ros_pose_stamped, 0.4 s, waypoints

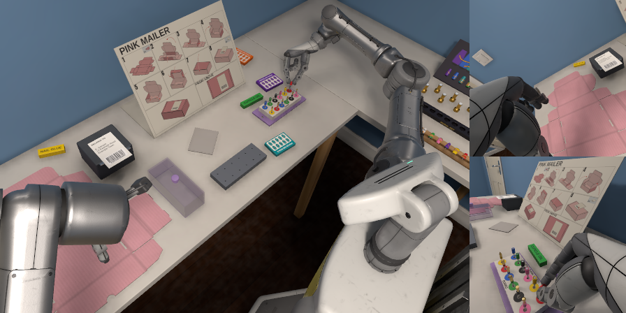R 527 -615 69, -20 51 -84, 89 45 5, 0, tips 17 40 134, 17 59 135, 7 48 68, -11 47 61. L 509 281 335, 0 0 -100, -100 0 0, 104, tips 9 10 133, 25 -112 135, 6 -113 135, -11 -113 131. Camera 143 417 977, 30 -54 -78, -82 -56 7
right_pose: {position: {x: 0.5273, y: -0.6148, z: 0.0685}, orientation: {x: -0.497, y: -0.819, z: -0.171, w: 0.229}}
right_gripper: {position: 0.0000}
right_thumb: {thumb_x: 0.0168, thumb_y: 0.0397, thumb_z: 0.1338}
right_index: {index_x: 0.0175, index_y: 0.0595, index_z: 0.1353}
right_middle: {middle_x: 0.0072, middle_y: 0.0482, middle_z: 0.0682}
right_ring: {ring_x: -0.0110, ring_y: 0.0467, ring_z: 0.0605}
left_pose: {position: {x: 0.5090, y: 0.2805, z: 0.3346}, orientation: {x: -0.707, y: 0.707, z: 0.001, w: 0.000}}
left_gripper: {position: 0.1037}
left_thumb: {thumb_x: 0.0088, thumb_y: 0.0099, thumb_z: 0.1331}
left_index: {index_x: 0.0249, index_y: -0.1125, index_z: 0.1348}
left_middle: {middle_x: 0.0065, middle_y: -0.1126, middle_z: 0.1353}
left_ring: {ring_x: -0.0114, ring_y: -0.1132, ring_z: 0.1313}

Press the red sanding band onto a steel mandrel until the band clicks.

right_pose: {position: {x: 0.5260, y: -0.6121, z: 0.0678}, orientation: {x: -0.505, y: -0.840, z: -0.128, w: 0.153}}
right_thumb: {thumb_x: 0.0171, thumb_y: 0.0463, thumb_z: 0.1315}
right_index: {index_x: 0.0184, index_y: 0.0525, index_z: 0.1327}
right_middle: {middle_x: 0.0072, middle_y: 0.0482, middle_z: 0.0680}
right_ring: {ring_x: -0.0110, ring_y: 0.0462, ring_z: 0.0607}
left_pose: {position: {x: 0.5092, y: 0.2804, z: 0.3346}, orientation: {x: -0.707, y: 0.707, z: 0.001, w: 0.000}}
